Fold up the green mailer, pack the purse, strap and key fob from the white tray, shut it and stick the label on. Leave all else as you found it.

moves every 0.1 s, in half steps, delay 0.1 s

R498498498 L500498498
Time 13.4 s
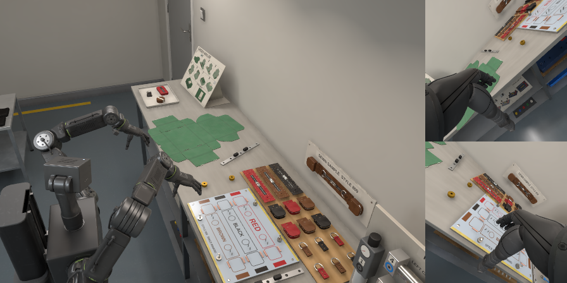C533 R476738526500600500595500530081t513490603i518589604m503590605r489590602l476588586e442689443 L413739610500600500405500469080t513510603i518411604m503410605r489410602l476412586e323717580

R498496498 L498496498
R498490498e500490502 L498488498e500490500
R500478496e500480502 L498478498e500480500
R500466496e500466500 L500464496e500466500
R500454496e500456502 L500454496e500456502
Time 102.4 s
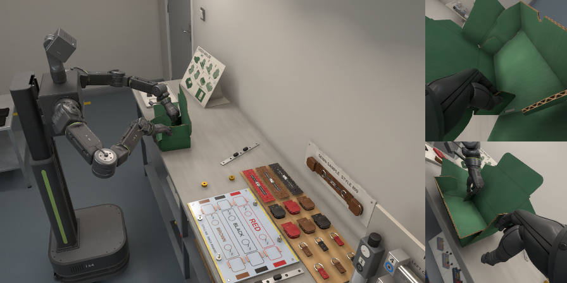C533 R437749643516596524565472571061t512503605i517576605m503577605r490577603l477578590e394716544 L446765709517598512441500581000t513466604i514457605m505462553r491464547l482465543e360717755

R484514520522526483500t500494500i501510499m500505500r500505500l500504498
R480516525527532481500
R479516527527534479500t500495500i502509499m500505500r500505500l500504498
R479516529525536478500i502508499l500502499
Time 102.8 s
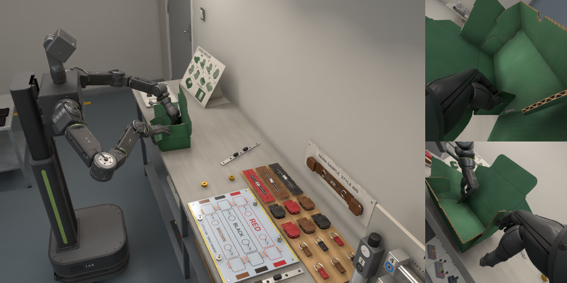C533 R436751646526592530570461560073t512497605i517583605m503581605r489582603l477582589e391722545 L446765709517598512441500581000t513466604i514457605m505462553r491464547l482465543e360717755

R481514530523536478500t501497499i502508498m500504500r500504500l500502499
R483514530519540478500e473590555
R485512529514540479500t500498500i503504499m500503500r500502499l500502499
R488512528511538483500t500498500i503502500
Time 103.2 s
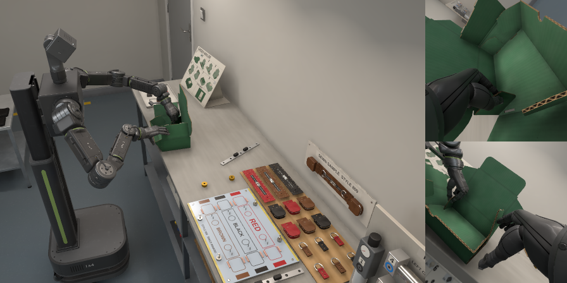C533 R433753650543583534575446538081t513494604i517590604m503585605r489586603l476584588e387736551 L446765709517598512441500581000t513466604i514457605m505462553r491464547l482465543e360717755

R493512523509528484500t500502501i501495502m500498500r500498500l500500501
R499510516506514485500i501496502m500501500
R505508512504502487500t500512502i500494502m500498500r500496500l500497501
R508506509503494488500t500524502i501488503m500495500
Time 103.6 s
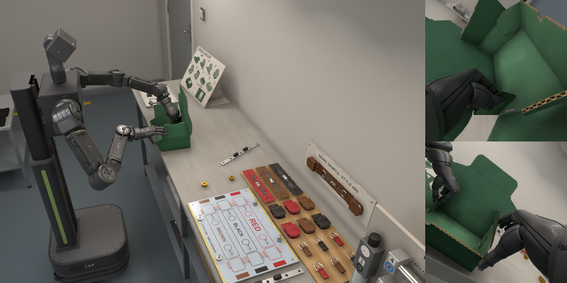C533 R433755653556577531574437522081t513494605i517590604m503586605r489586602l476585588e383747560 L446765709517598512441500581000t513466604i514457605m505462553r491464547l482465543e360717755

R510506509503490488500t501536499i501482504m500491500
R510508507503486490500t502533497i501483503m500492500
R510508507502484492500t502521496i501488502m500494500r500498500l500501500
R508510507499484496500t501514493i501484497m500485498r500493500l500497501
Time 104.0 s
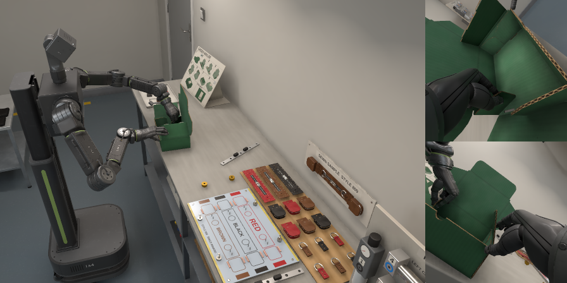C533 R434755654560572535569431522043t513523606i516576607m503579605r489583602l477580590e382747559 L446765709517598512441500581000t513466604i514457605m505462553r491464547l482465543e360717755

R508510507499482496500t500506496i501487497m500488499r500493500
R510510507501482496500t500495499i501492497m500494499r500494500l500496502
R508510507501484498500t499478503i501501499m500504501r500496500l500497501
Rt499475503i501504500m500506501
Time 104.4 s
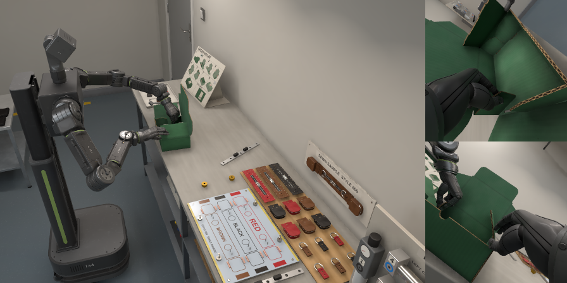C533 R435755655559569541564428528024t514531602i516569606m503566604r490576602l477577591e382745556 L446765709517598512441500581000t512466604i514457605m505462553r491464547l482465543e360717755

Rt499479502i502505500 Lt505471484i507531479
R503508503t498479501
Rt497479500m500501500
Rt497478499i503501500
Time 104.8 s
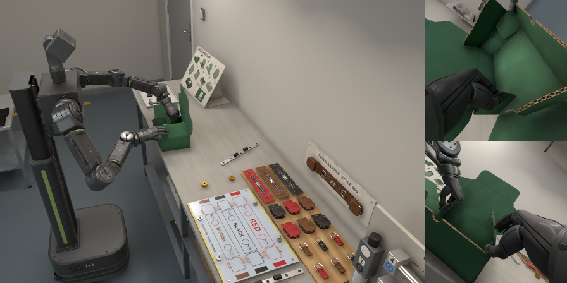C533 R436755656558569544563428530043t515518604i516573605m503572605r490573602l477575592e383743555 L446765710517598512441500581000t512466604i514457605m505462553r491464547l482465543e360717755

Rt496477498
Rt496476497i502500500
Rt495475496i502499500
Rt495480497i501499500
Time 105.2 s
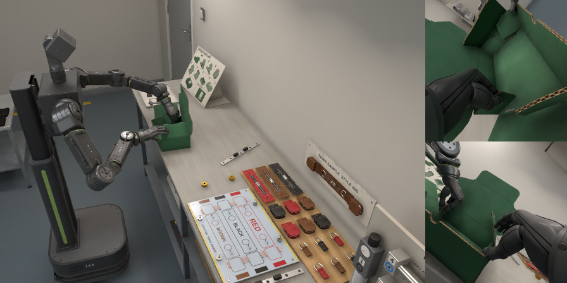C533 R435754656557569544563429530052t516510605i518575605m503572605r490573602l477575591e383743555 L446765710517598512441500581000t512466604i514457605m505462553r491464547l482465543e360717755

Rt496504500i500494501m500498500
Rt496523500i499489500m500495499
Rt497536497i499483499m500492499
Rt497532495i500481499m500493499
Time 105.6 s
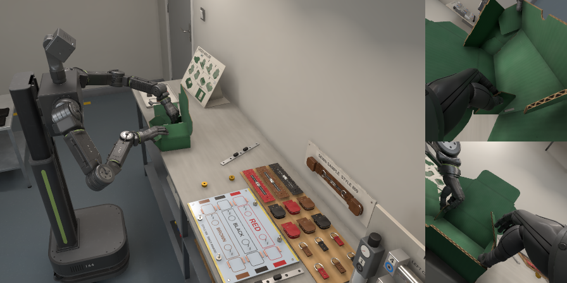C533 R435755656557569544563429530057t518504604i518575605m503571605r490573602l477575591e383743555 L446765710517598512441501581000t512466604i514457605m505462553r491464547l482465543e360717755

Rt498517497i500486500m500498500
Rt498498501i501494500m500502501
Rt498496501i501489499m500493500r500483500l500486501
Rt498495501l500483500
